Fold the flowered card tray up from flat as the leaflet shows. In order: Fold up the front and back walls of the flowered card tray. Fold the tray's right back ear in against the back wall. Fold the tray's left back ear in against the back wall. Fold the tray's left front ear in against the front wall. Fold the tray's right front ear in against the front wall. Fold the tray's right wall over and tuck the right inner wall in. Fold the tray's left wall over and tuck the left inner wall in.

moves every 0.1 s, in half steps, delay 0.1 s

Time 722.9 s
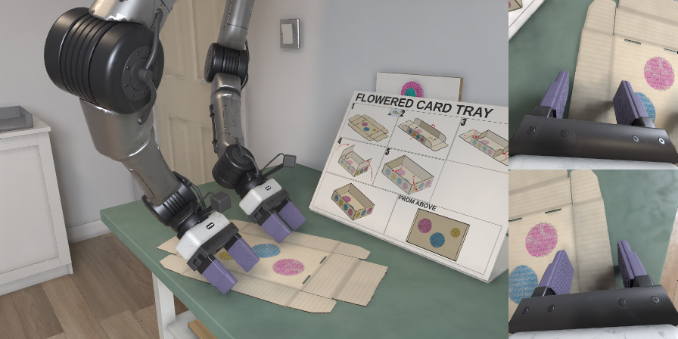C518 R488600416568564464450504413062e454508380 L512600459565564460450496413062e477523543

R507502510 L494502491
R509502514503500500500 L493502487
R509502512 L493502487
R508500509 L493502487
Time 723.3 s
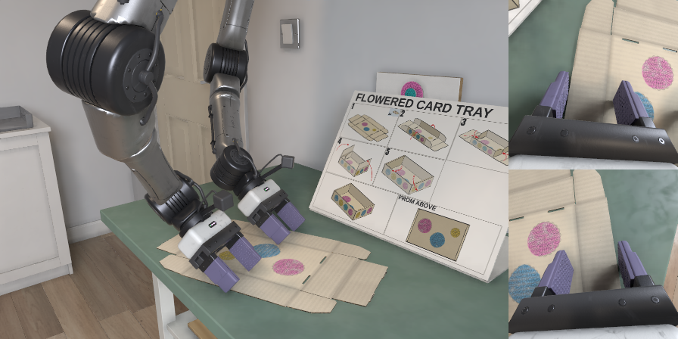C518 R489600418567564463450503414063e454508381 L512600457566564460450497413063e476523542

R508500509 L494500491
R508498509 L494498491
R508496509501500498500 L494496491499502502500
R508494509500500500500 L494494491500502500500
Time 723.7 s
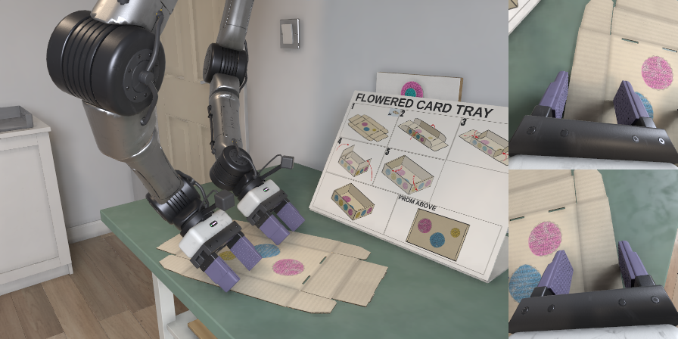C518 R489600418567564463450502414063e454509382 L512600457566564461451498413063e476523541

R507494510496498502500 L493492490504502498500
R504494511496498502500 L494492488504502498500
R504494511496500502500 L494492488504502498500
R507492510499500502500 L493492490503500500500
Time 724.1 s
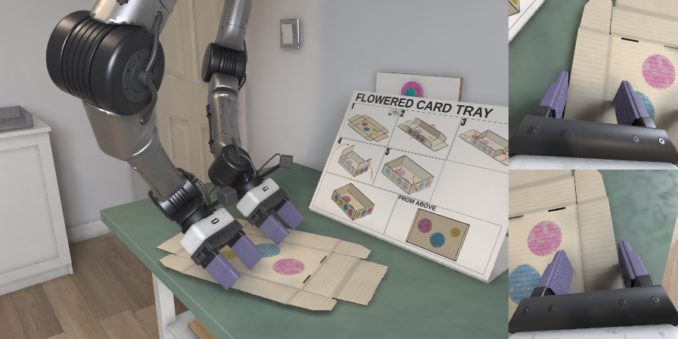C518 R489599418565564460450498414063e454509382 L512600457567564463450502413063e475523541

R507492510499500502500 L491490488501500498500
R507490510 L493488487
R507490513 L491488488
R507490513 L491488488
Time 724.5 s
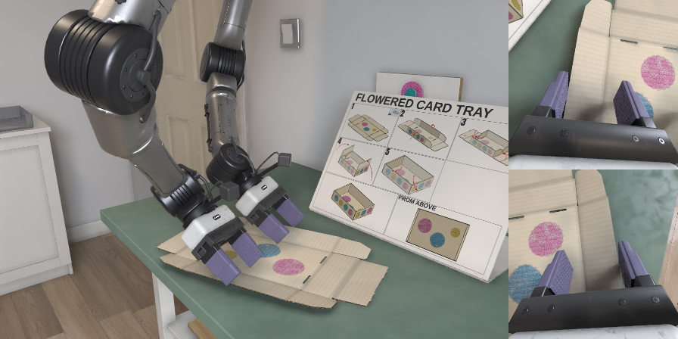C518 R489598419564564458450494414064e454508382 L511598456569564465451506413063e474523540

R506490512 L490488487
R506490509 L491488488
R502498501505498496500 L497496498495502504500
R498506493509498494500 L504504505491502506500
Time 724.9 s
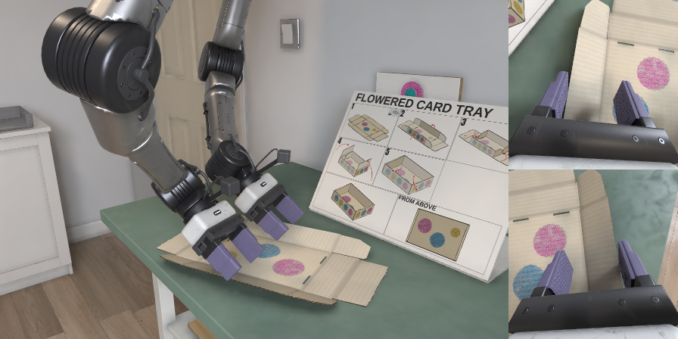C518 R489596419564564458450494414063e453508381 L511596456568564465451506413063e473522540

R493512487510500493500 L507512513490502507500
R492514484513500493500 L509514517487500507500
R493516490509500494500 L506514512491500506500
R500512497505500496500 L500512500495500504500
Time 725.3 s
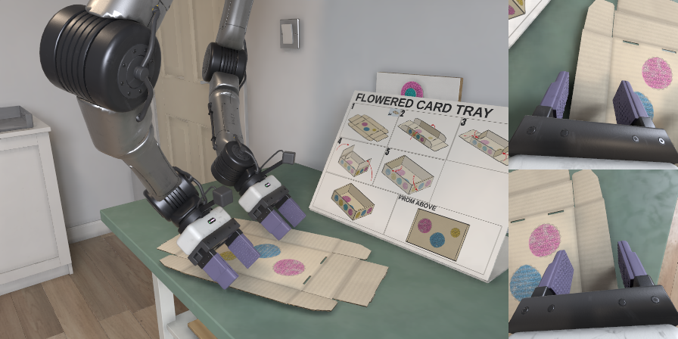C518 R488599416567564463450503413062e453507380 L512599459565564460450497413062e475523544

R504506511504500498500 L496508489496500502500
R508500516e509508504 L491502486
R507494513503500500500 L493492487
R505488506504500498500 L496486492498500503500
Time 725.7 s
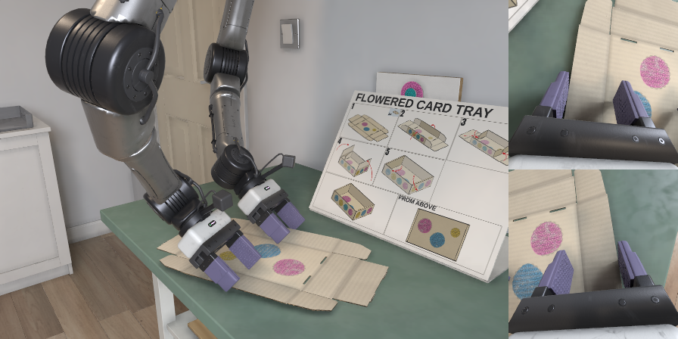C518 R489600418568564465450505414063e454508380 L512600457565564459450495413063e476523543

R506480509507500498500 L494480491494500505500
R507476510511500498500 L493476490493500510500
R510474513513498500500 L491474486493502512500
R511476516514498501500 L490474480495502514500
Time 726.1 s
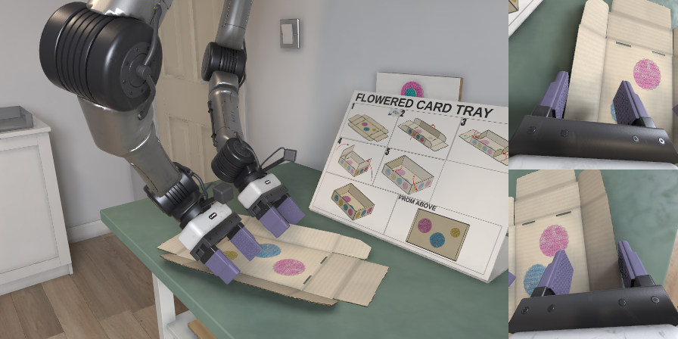C518 R489596419568566467450509414063e454507378 L511596457562566457451490413063e475523544

R514476521513498503500 L489474479496502512500
R515480524512498504500 L487478475496504512500
R511488518509498502500 L489486482
hold
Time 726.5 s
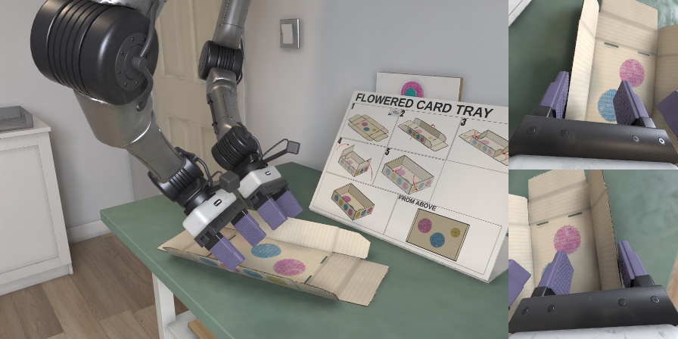C518 R491591422566570473450514414063e454504374 L510592453556570455450485415062e473522546

L497498498499500502500
hold
hold
hold
R502500501508500503490 L500500497500500503491
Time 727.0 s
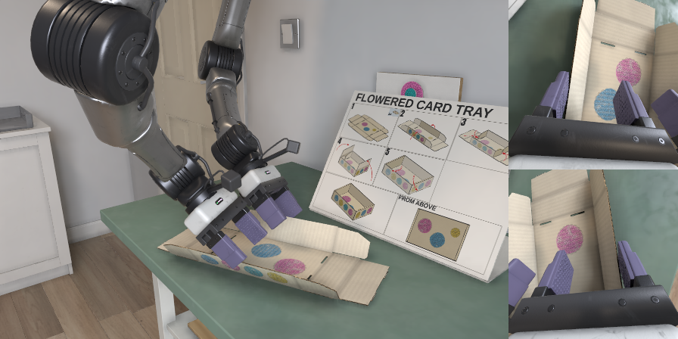C518 R492591422567570474451515414062e455504373 L509591453556570455450485415062e473522545

R503502500512498507480 L500500497504500505482
R502502497514496508500 L501500498504502505500
R501502498514496508470 L501500498504502505474
R500502500516498509500 L502500501504500505500
